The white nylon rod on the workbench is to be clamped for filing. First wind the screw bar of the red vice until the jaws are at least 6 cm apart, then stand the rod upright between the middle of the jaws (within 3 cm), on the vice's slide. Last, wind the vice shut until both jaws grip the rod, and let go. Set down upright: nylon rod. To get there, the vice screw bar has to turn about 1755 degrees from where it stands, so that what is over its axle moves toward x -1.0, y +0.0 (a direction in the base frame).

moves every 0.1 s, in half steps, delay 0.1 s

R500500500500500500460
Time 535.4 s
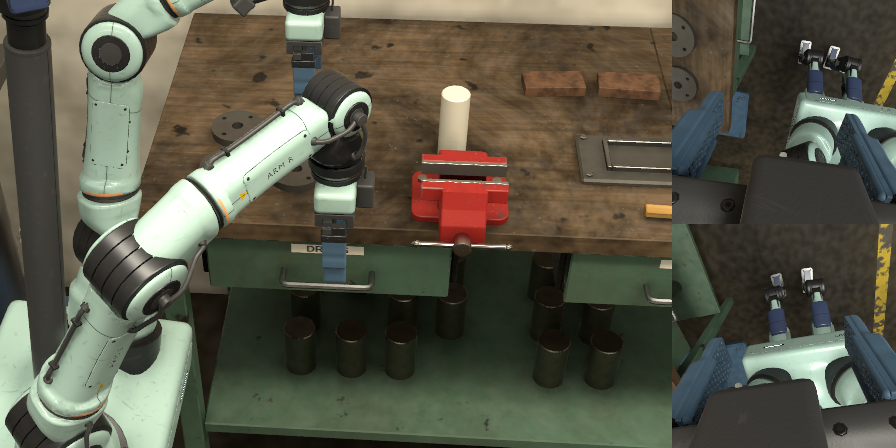C541 R495745514500600500492500400094e440710470 L485725580500600500492500400094e421704577

R503504505502500499460 L505504505501498498500
R509510511509500498460 L510510515501496496500
R520526524519500499460 L522520533503492490500
R533542538532500499460 L538534555504486485500
R543554552540502497460 L551544571505482481500
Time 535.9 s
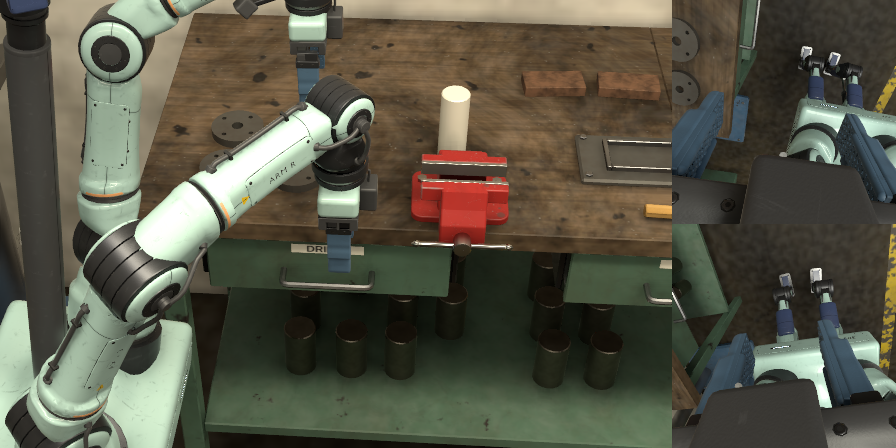C541 R497747517501600506493506400054e440710469 L488727583503600501495501400094e420704577

R548560559547502495460 L556550580507480477500
R549560562549502495482 L557550583507480475500
R549560562549502495500 L557550585507480475500
R549558560549502495500 L557550583507480475500
R551558560550502493500 L559550583507480475500
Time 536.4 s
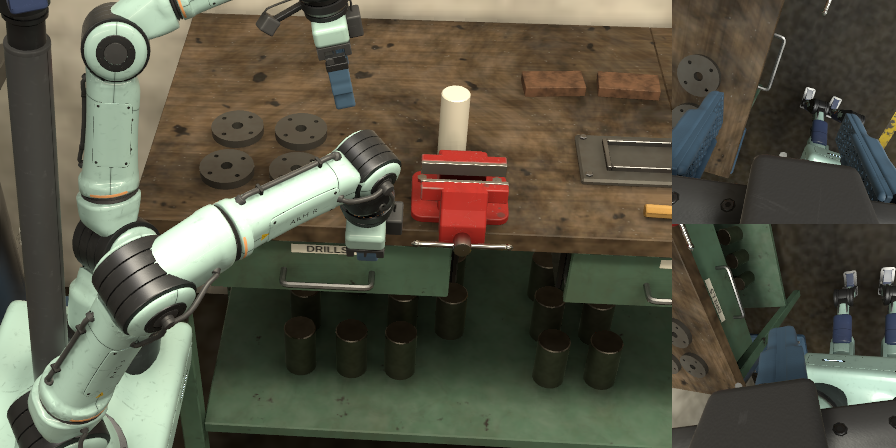C541 R507759529503593538492538408000e442711465 L499737600518598506510505401094e420704578

R551558560550500493500 L559550583509480476500
R551558560550500493500 L557550585509478476500
R549558560549502495500 L557550585507478475500
R549556560549502495500 L557550585507478475500
R549556562549502495500 L557550583507480475500
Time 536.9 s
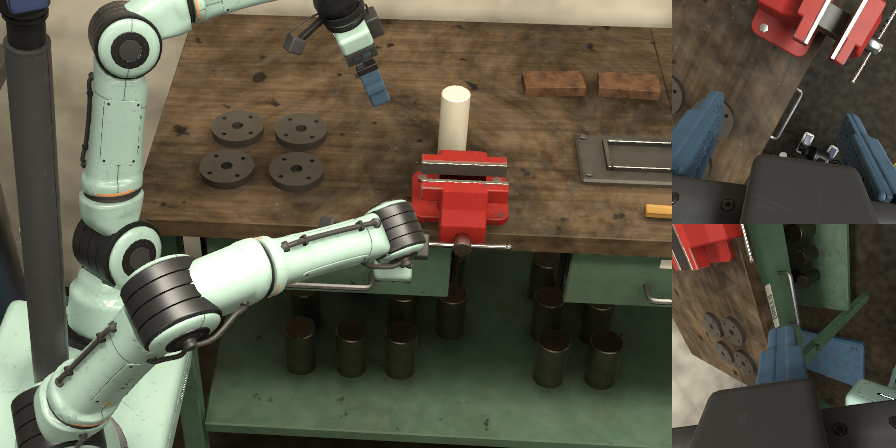C541 R518773542507572569494570428000e452718462 L512749619535592516527507404094e423705581

R549554562549502495500 L557552583507480475500
R547554561549502495500 L557552583507480475500
R545552561549502495500 L557554583507480477500
R542552564550502493500 L558554581507480475500
R540550565550502493500 L559556577507478475500
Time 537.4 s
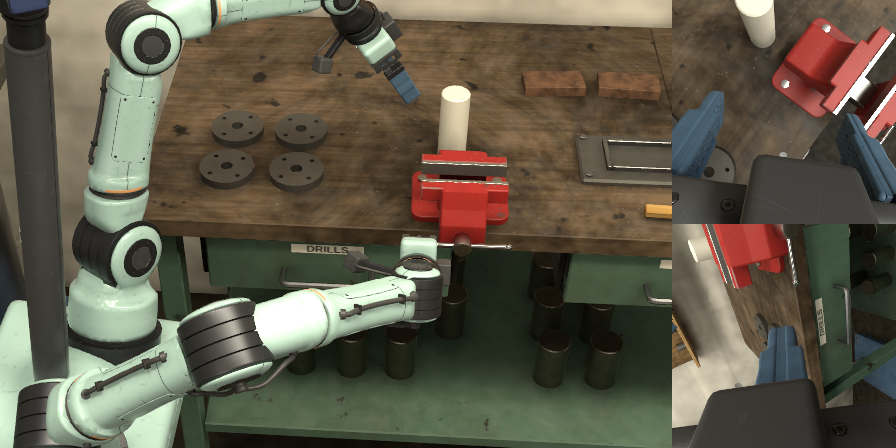C541 R526783554509547588496588453000e464729459 L523758634545586525540506409094e428708586

R535548568550502493500 L558560575507478475500
R532544569549502495500 L559564571507480475500
R526540568547502497500 L555564563507480477500
R521534564545502496500 L550562552506482479500
R514528552537502496500 L540552536505486483500
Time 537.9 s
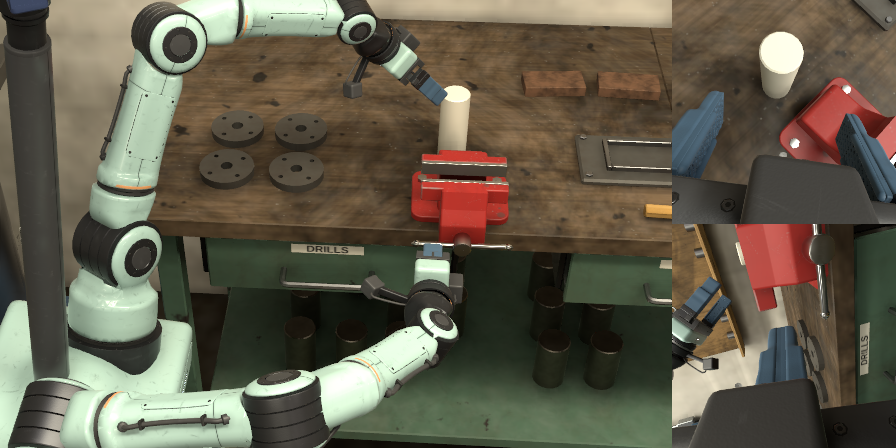C541 R533792568511516598498599485000e480756456 L534771649554576537554502416094e435713595

R508520538526502497500 L529540523504490487500
R504510522515502498500 L517524513
L509512507
L503506503501498498500
R500502500502500501500
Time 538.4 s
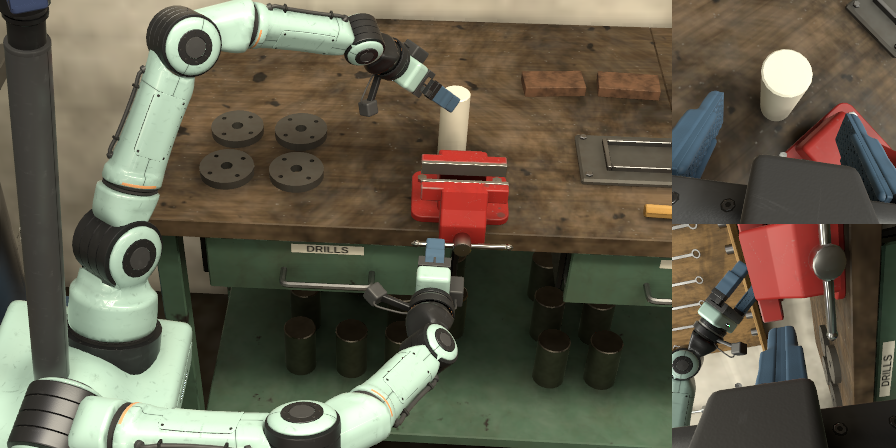C541 R534795574512501599500600499000e484773459 L539778653557571541559500419094e440717598

hold
R500500500
R501500504
R502500521 L505506504
R504502543 L512514510
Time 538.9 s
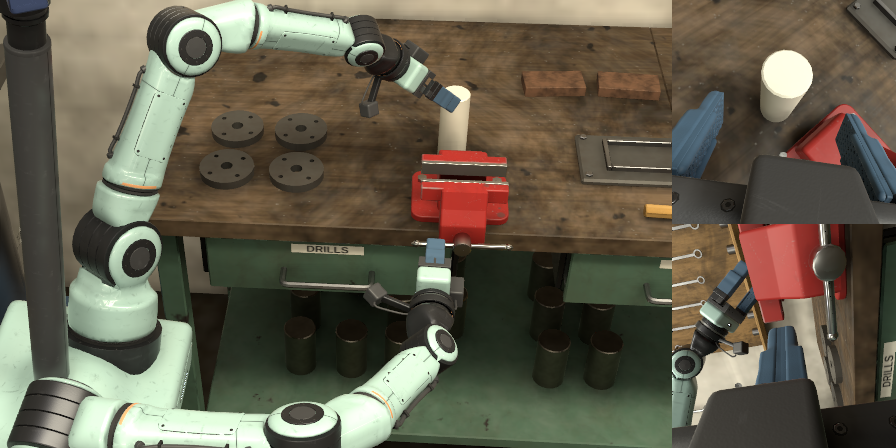C541 R535796575512500599500600500000e485774459 L539778653557571542559500419094e440717598

R503504561 L524530519
R501508569 L534544526
R493516560500498500500 L541554530e540546536
R487524544500496500500 L543556531
R480538526500494500500 L541554532
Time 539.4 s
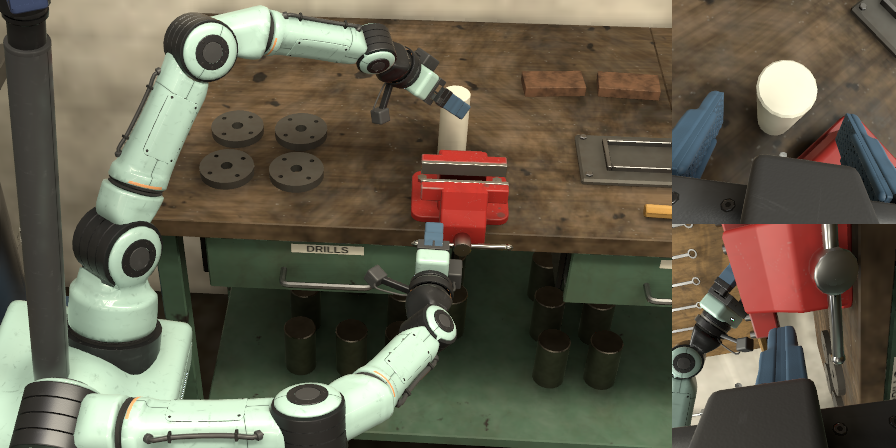C541 R535797586511500599500600500000e486777468 L545785658557571542559500419094e445722602

R482554512 L537548529
R495586503 L533540524
R520610497500504500500 L528534518
R556618493498514499500 L519524514
R598612491498526501500 L514518510
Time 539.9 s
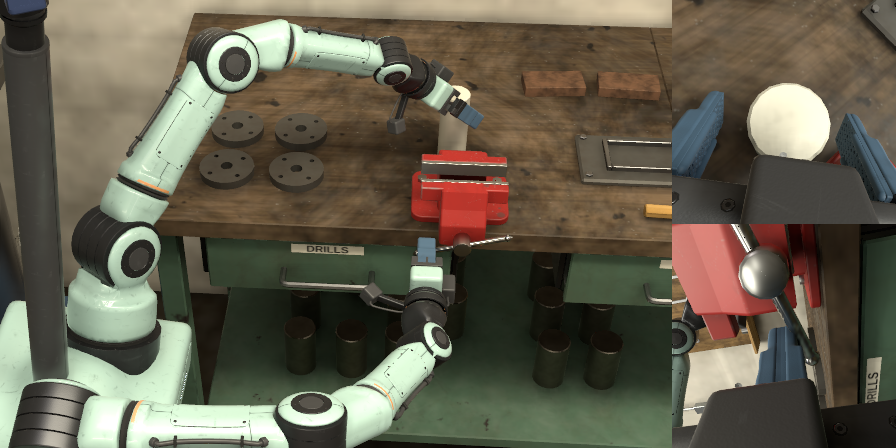C541 R533810588509498600501600502000e486785472 L552794663557571542559500419094e453731608

R627566486496532501500 L509510507
R637518485495536503500 L505504504
R627456484498534501500
R609412483499528502500
R562376487499516502500
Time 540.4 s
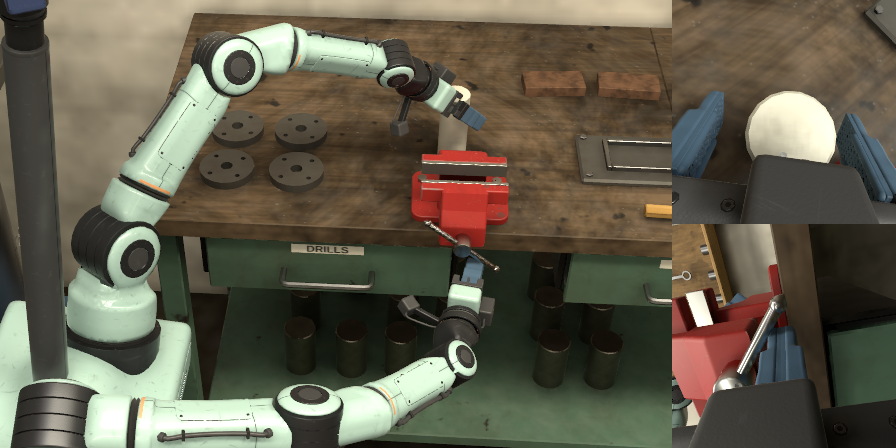C541 R557815587530500595500600500000e485793485 L553796664557571542559500419094e454734609

R511360491500504500500
R451372496500488500500
R411388499504478499500
R376430506504470499500
R360498510502466501500
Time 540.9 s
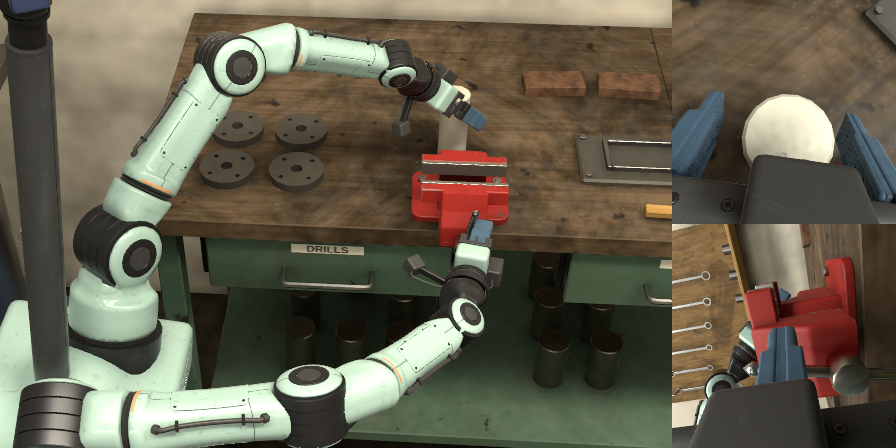C541 R552794586526501597500600499000e486779478 L553796664557571542559500419094e454734609

R373552509502468501500
R395592510502474501500
R447624504502486501500
R500636500500498500500
R558624494499514502500
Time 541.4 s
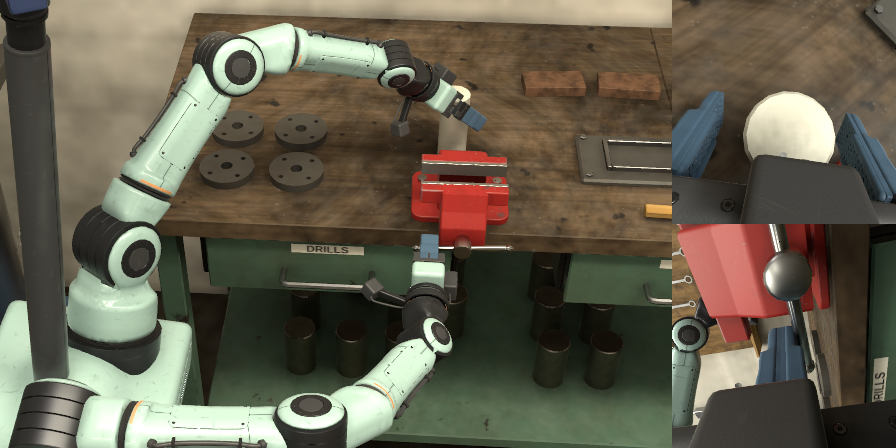C541 R534808587510498599501600502000e486787470 L553796664557571542559500419094e454734609

R598606491497524503500
R626562488495532503500
R637506485495534503500
R625448484498532501500
R601406483498526501500
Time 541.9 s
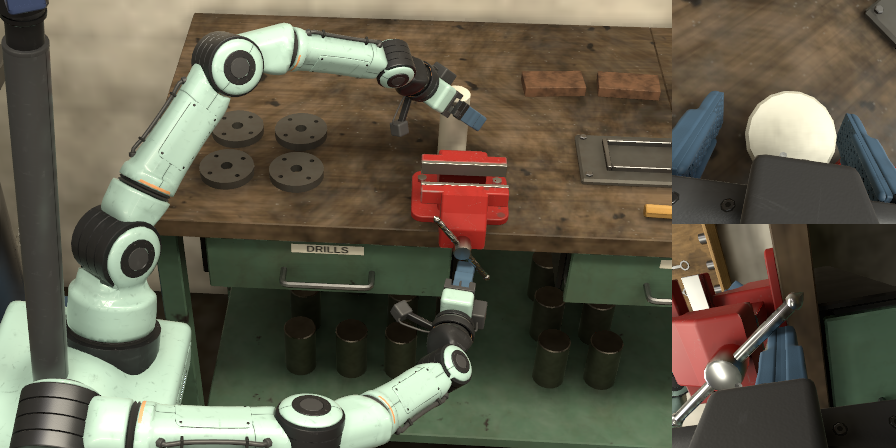C541 R554817585528500596500600500000e485794482 L553796664557571542559500419094e454734609

R549374487500514500500
R496366491500500500500
R440378498502486501500
R402400501502476501500
R367464508499468502500
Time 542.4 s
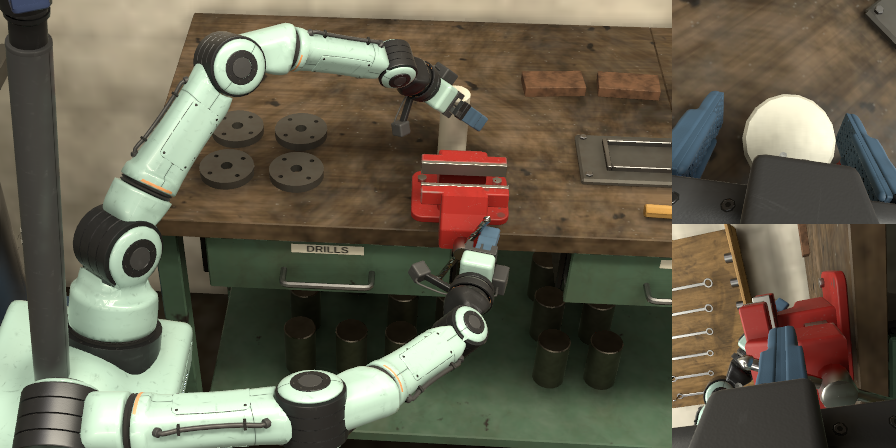C541 R553794584527500596500600500000e486778475 L553796664557571542559500419094e454734609

R362518509500466500500e499488452
R379570509502470501500e501530469
R410604508502476501500e501560488
R466634501499492502500e500586506
R518638497500504500500
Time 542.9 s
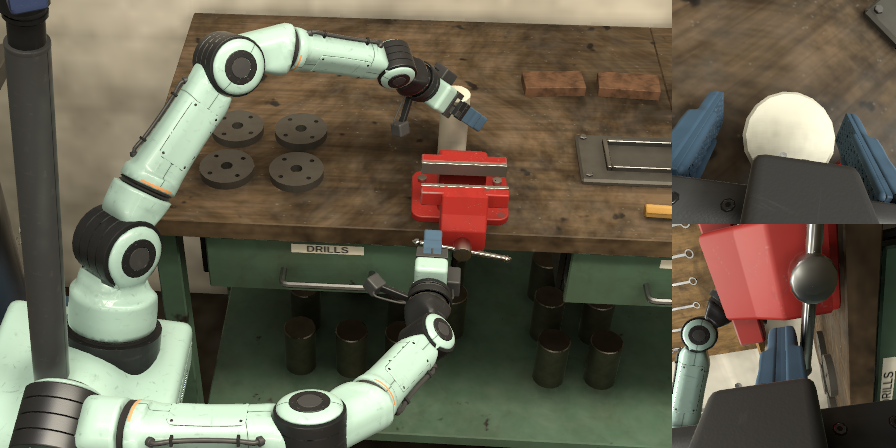C541 R533803585510499599500600500000e486780468 L553796664557571542559500419094e454734609

R571622493498518501500
R609598490495528503500
R632548488493532502500
R638496483496534501500
R615468483498528501500
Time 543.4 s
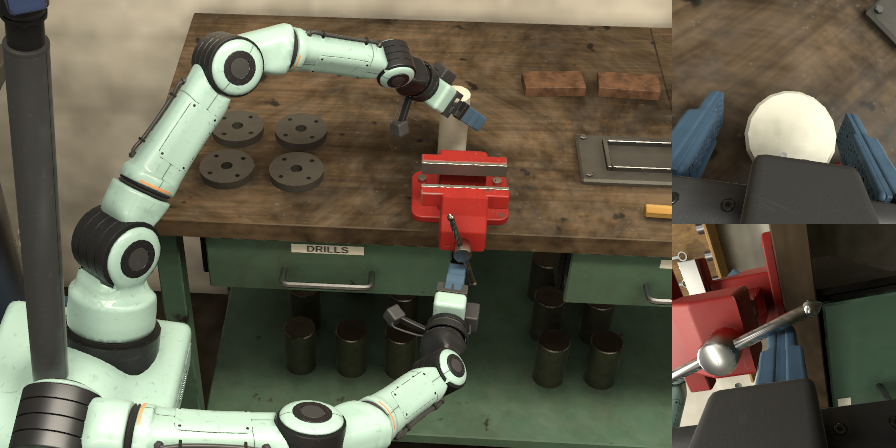C541 R548819585522499597501600501000e486795476 L553796664557571542559500419094e454734609

R585462485498522501500
R544472492
hold
hold
hold
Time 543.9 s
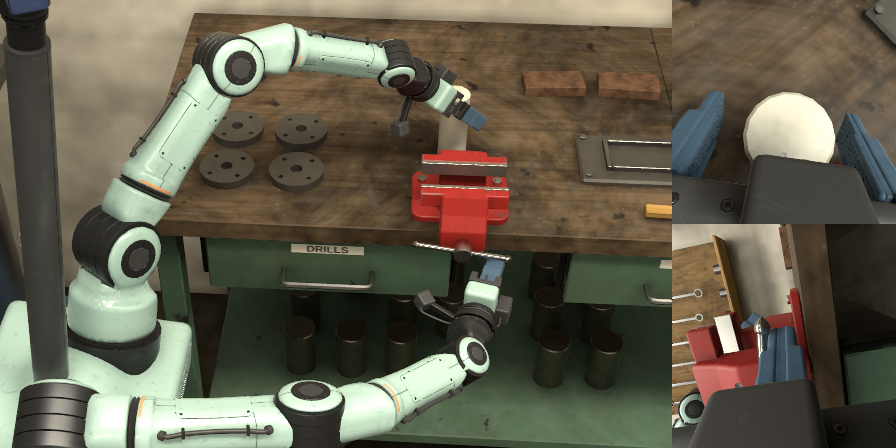C541 R561814583533500594500600500000e485792483 L553796664557571542559500419094e454734609

hold
R502496499 L500500500500500500460
R506480500500502500500 L500500500500500500460
R507456498 L500500500500500500460
R496418499502500501500 L500500500500500500460
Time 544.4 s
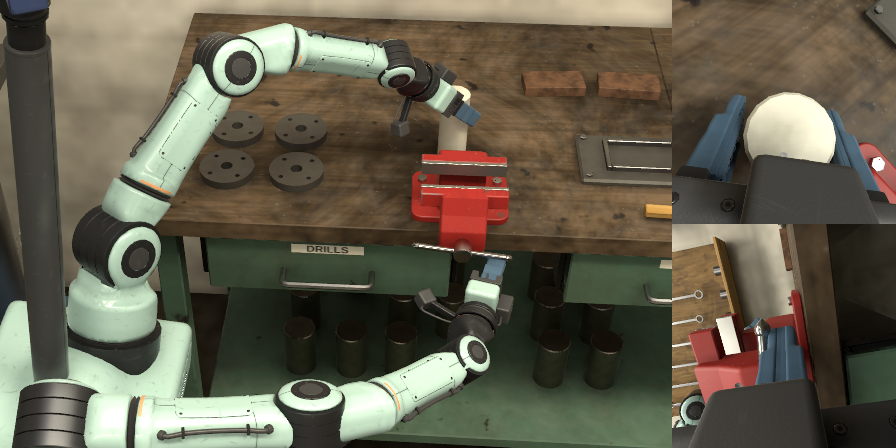C541 R562812582534501594500600499000e485791483 L553796664557571542559500419056e454734609

R473390499502494501500 L500500500500500500490
R435384502502484501500 L500500500500500500490
R397400504502474499500 L499498498500500500490
R371448509502468499500 L499490498
R362508511502466501500 L499478496
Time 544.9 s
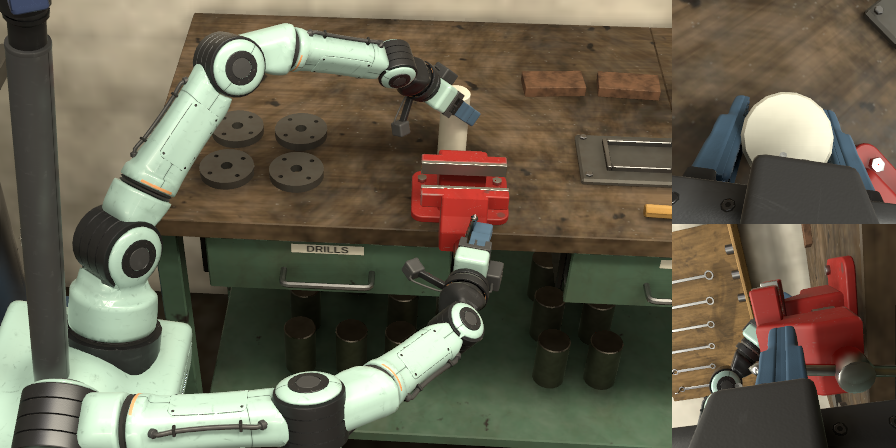C541 R552794582526501597500600499000e486778474 L553796664557571542559500419056e454734609

R374558510502468501500 L498452493500502500500
R396596508502474501500 L496428491501504498500
R447628504 L498412487501508498500
R500638500500498500500 L500408485501512498500
R560626494499514502500 L502408484500514500500
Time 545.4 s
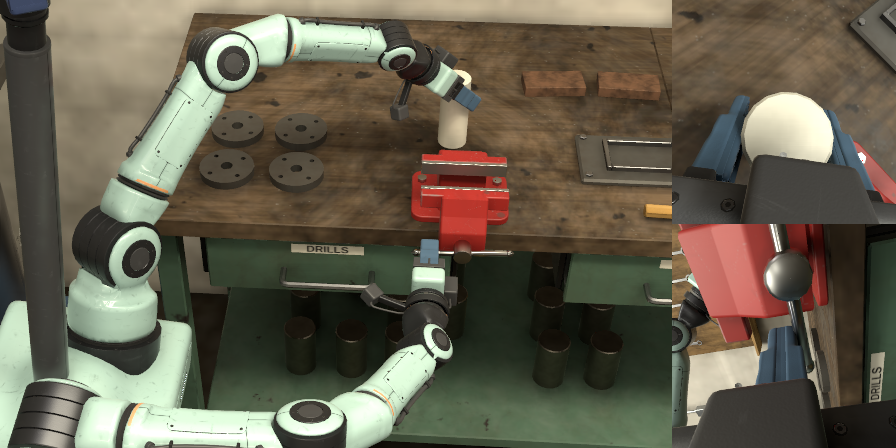C541 R533806584510499600501600501000e486783467 L553785662558571540557500418056e452731608

R600608491497526503500 L502410484500516500500
R628562489495532503500 L503414476500516500500
R637508485495534503500 L502418470500516500500
R625448484495532503500 L503422453500516500500
R601408483495528503500 L504432443500514500500
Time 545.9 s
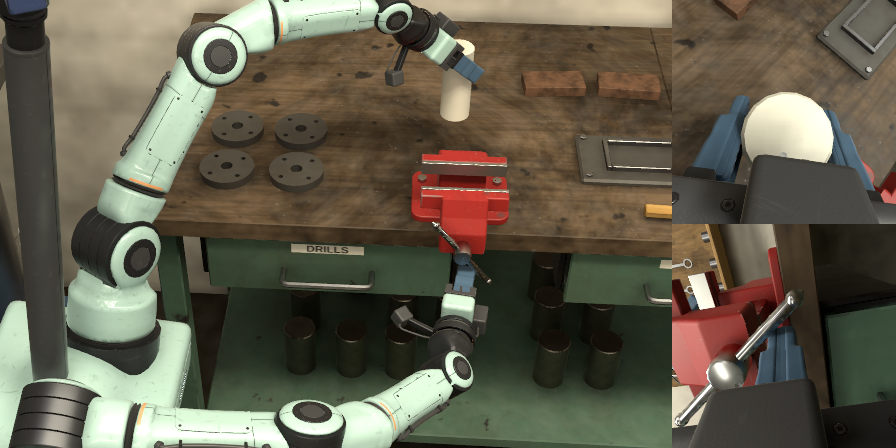C541 R555817582527499596500600501000e485794479 L553765657563571533547500412056e448727606

R545378488498514501500 L504450428500514500500
R491368493500500500500 L500466419500514500500
R438380499502486501500 L497482410500516500500
R399402503504476499500 L497492408500516500500
R369468508502468501500 L498498406500516500500
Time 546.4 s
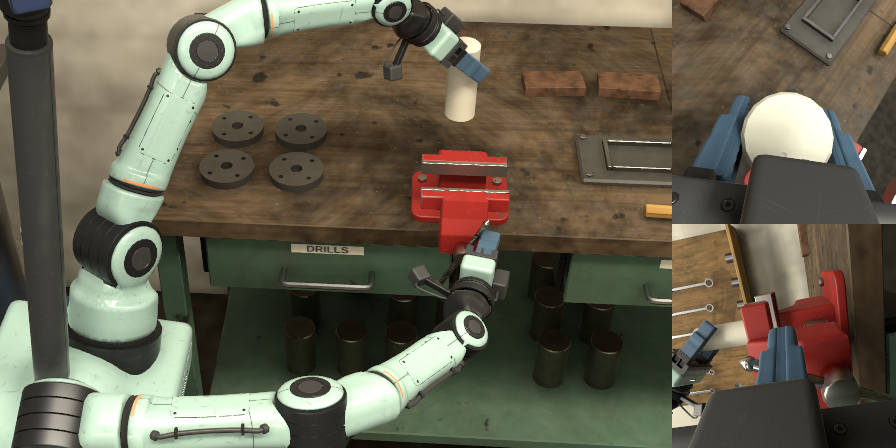C541 R553794581527500596500600500000e486778472 L554758640566571526537500407056e444720600

R362522509500466500500 L497502408500514500500
R381570508500470500500 L497502408500514500500
R411608506500478500500e501558488 L495502407500516500500
R466634501499490502500 L497502408500516500500
R518640497499504502500 L499504410500516500500
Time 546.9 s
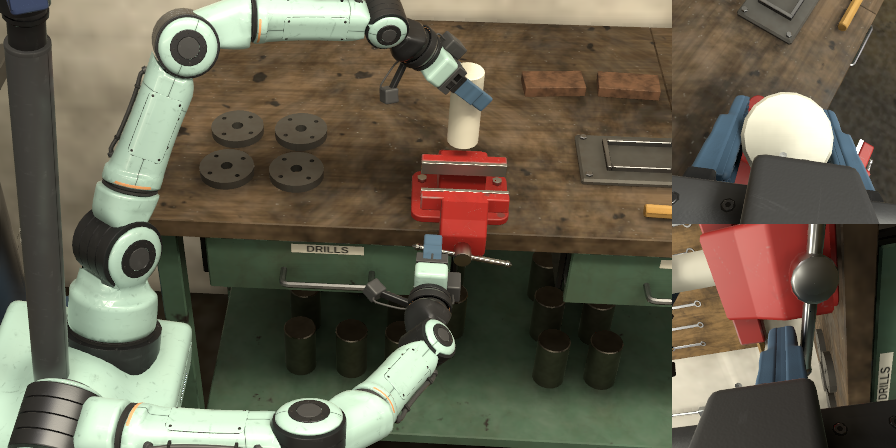C541 R533803582510499599501600501000e486780465 L553759623568571520528500404056e441716596

R571622493498518501500 L499504416500514500500
R609598490495528503500 L498504427500512500500
R632550488493534502500 L499504446500510500500
R637492485495534503500 L503502461
R621438483498530501500 L502500478
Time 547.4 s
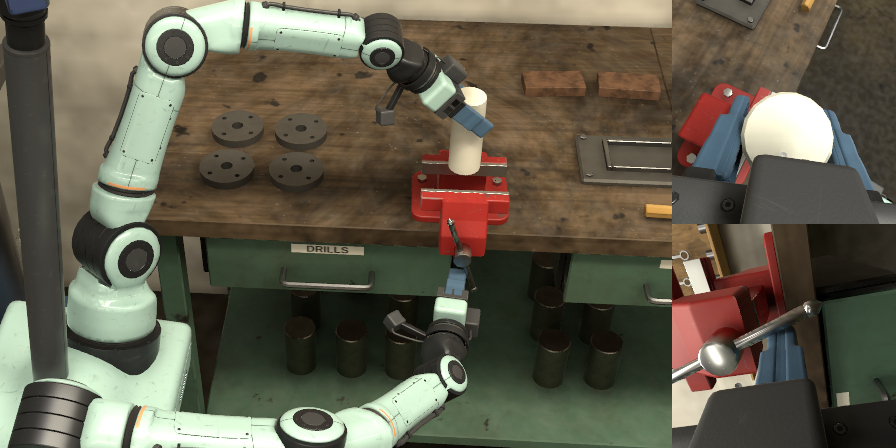C541 R548819582522499597501600501000e486794473 L553760608570570514519500402056e438713592

R590398482498522501500
R532374488498510499500
R479372492498498499500
R430386497502486501500
R395410503504474501500
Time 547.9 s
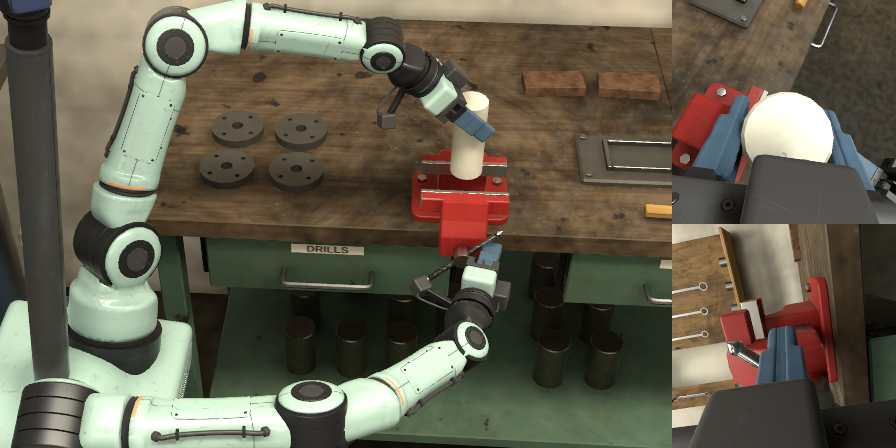C541 R556796580529500596501600499000e486779472 L553760606570570513518500402056e438713592

R390466506501474502500
R410490508502478501500
R445504505500486500500
hold
R492506500
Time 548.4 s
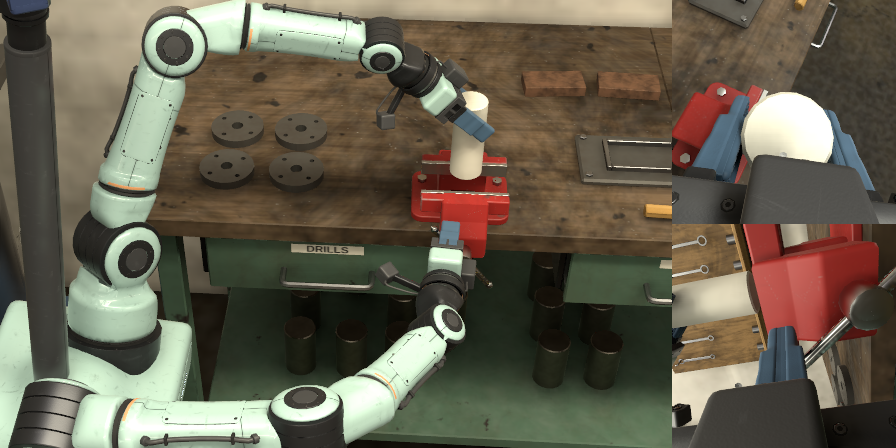C541 R540792581517500599500600500000e486775466 L553761606570570513518500402056e438713592

hold
hold
hold
hold
hold
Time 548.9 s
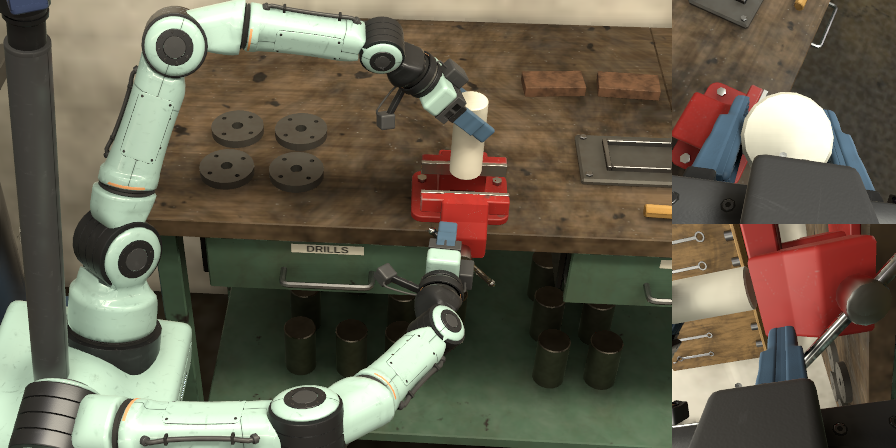C541 R540792581516500599500600500000e485775465 L553760606570570513518500402056e438713592

R509498498500502500500 L500504500
R521494498500506500500 L500514500
R545492496500512500500 L500534500
R566494494500516500500 L500548500
R585514493500520500500 L501560498
R594534491500524500500 L501562498
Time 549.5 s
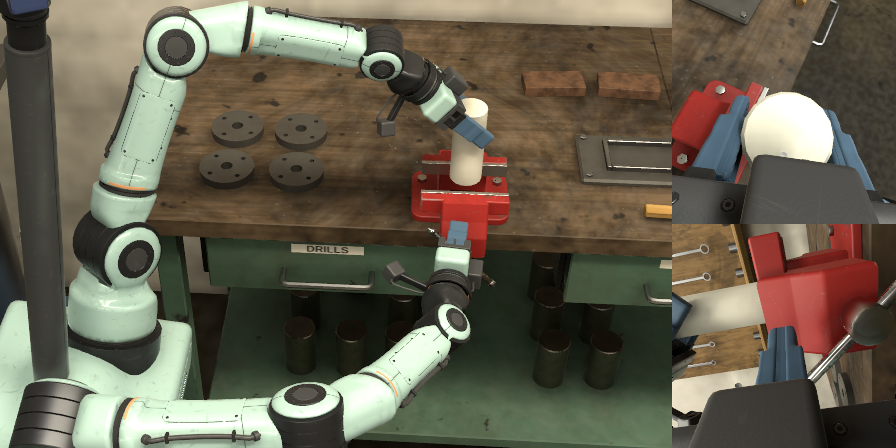C541 R546792580521500598500600500000e486775467 L553765606570570513518500402056e438713592

R585562493500522500500 L501560498
R569582493500518500500 L498552499
R542586498500512500500 L498542499
R521578498 L498532499
R504558499 L498522499e505506512
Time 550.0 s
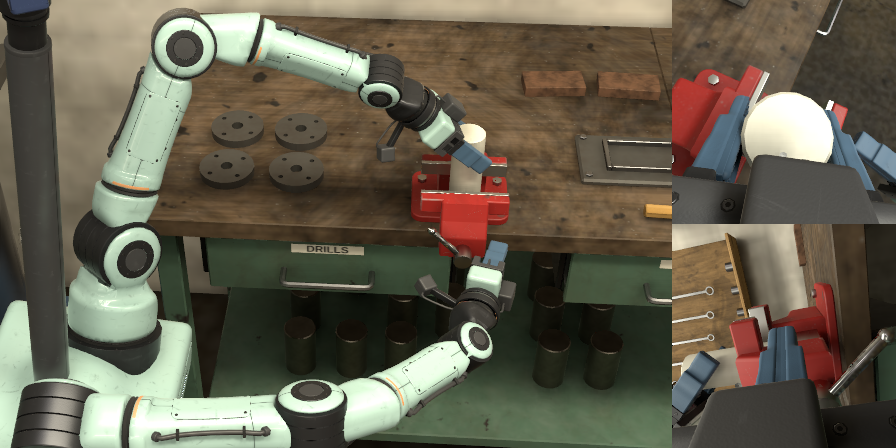C541 R561804579534500594500600500000e486785476 L553777606570570513518500402056e440715594

R496540499500500500500 L498514499e503506511
L500508500e502504509
Le501502502
hold
R500502500
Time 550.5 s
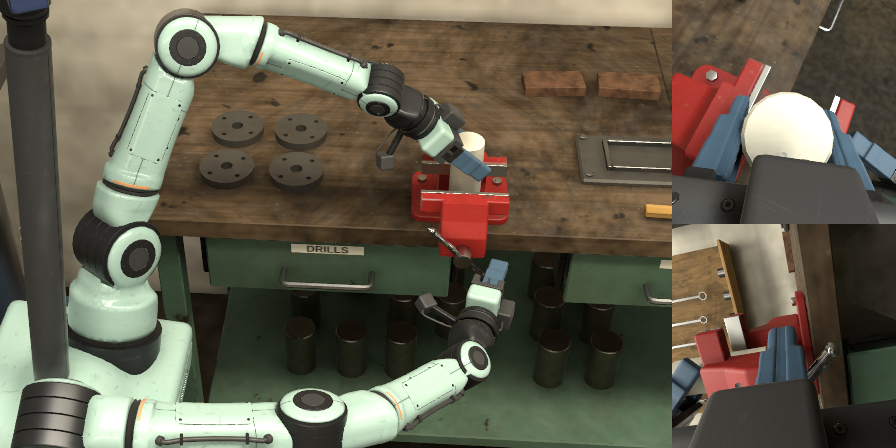C541 R562812579534500594500600500000e486791478 L553780606570570514518501402056e441716595

hold
hold
R491518502500498500500 L500502500498500501538
R476536504500494500500
R440556506500484500500
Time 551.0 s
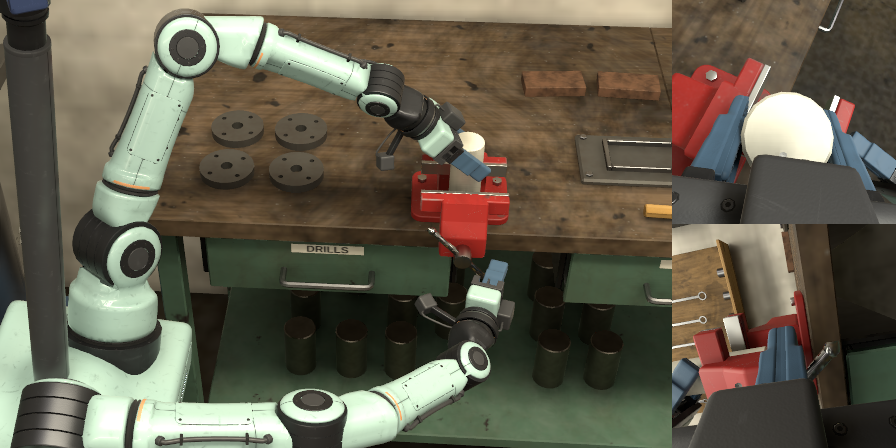C541 R561813579534500594500600500000e486792478 L553780606570571513518500402086e441716595

R406560509500476500500 L500498500
R372540511500468500500 L494488498
R359504512498466499500 L488474497
R371450513498468499500 L476446497
R394408514498472499500 L466422495
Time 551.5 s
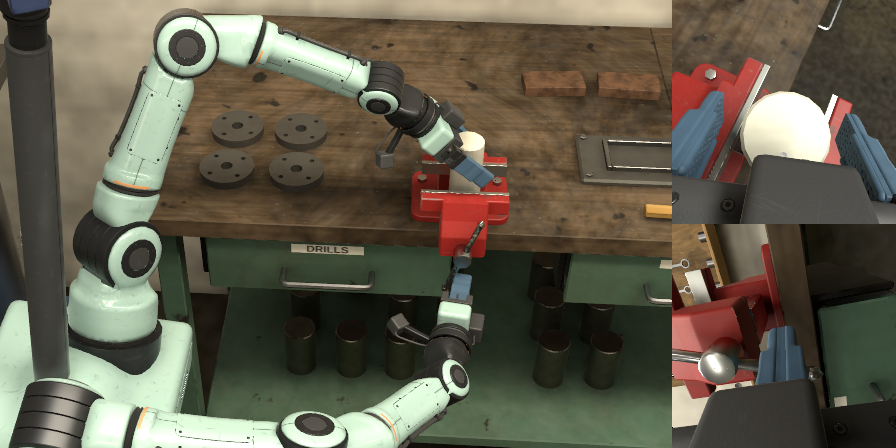C541 R542820580518500598500600500000e486793468 L553778605569571513518500402094e439714594

R443374509501486498500 L458402494
R492362506501496498500 L457396490
R549374502502510499500 L463402492
R586388497505520497500 L467412491
R595420496505524497500 L473432494
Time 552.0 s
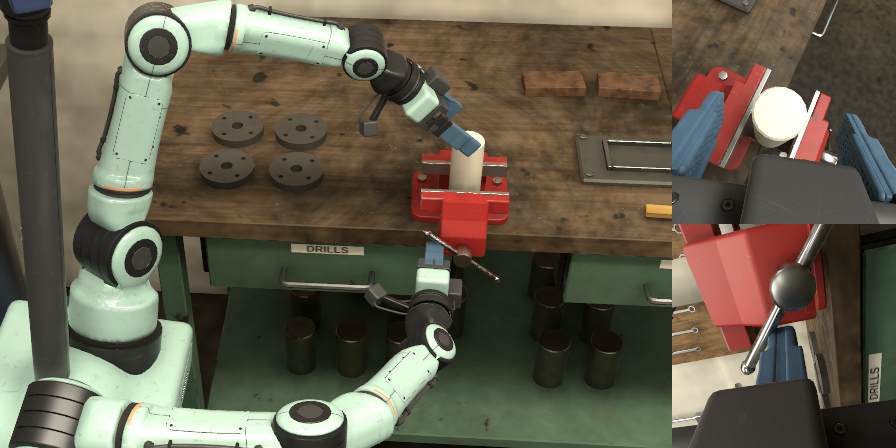C541 R536802581513502599499600498000e486779465 L546761604569571513518500402094e431709587

R585472493501522498500 L482456497
R555492495500514500500 L494478498
hold
hold
R502502499 L498498499
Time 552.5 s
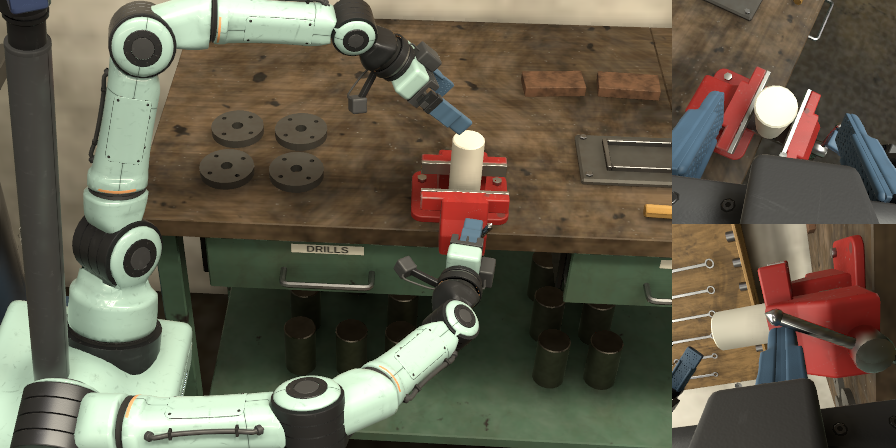C541 R550791581525500597500600500000e486776470 L542752604569571513518500402094e427707584

hold
hold
hold
R520510497500504500500
R540522497500510500500
R564552495500516500500
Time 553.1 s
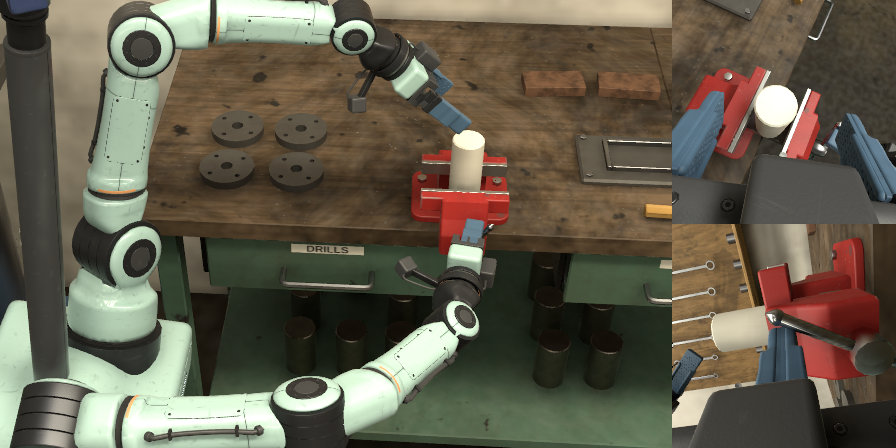C541 R551792581526500597500600500000e486777472 L542751604570571513518500402094e427707584

R573584494500518500500
R554616494
R520634497498506499500
R470630502498494499500
R428618504498484501500
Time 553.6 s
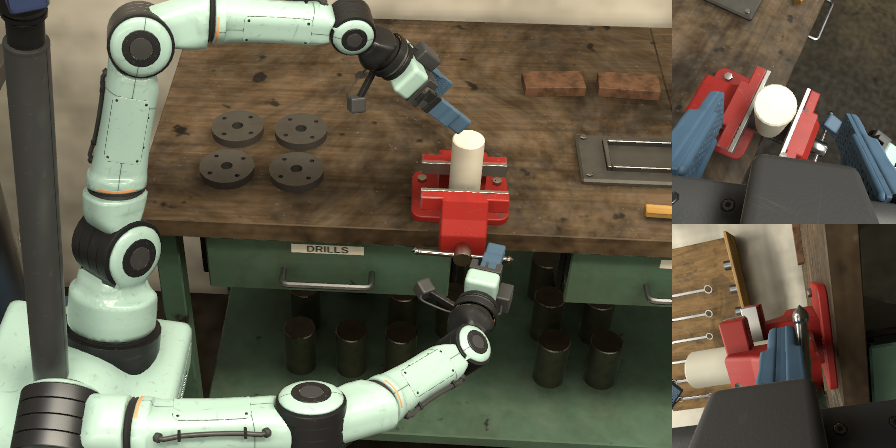C541 R560809581532498595501600502000e486791478 L542751604570571513518500402094e427707584

R391584509496474501500
R369532515498466501500e500494448
R369472515498466499500e505456447
R379432515498470499500e505432454
R418394512
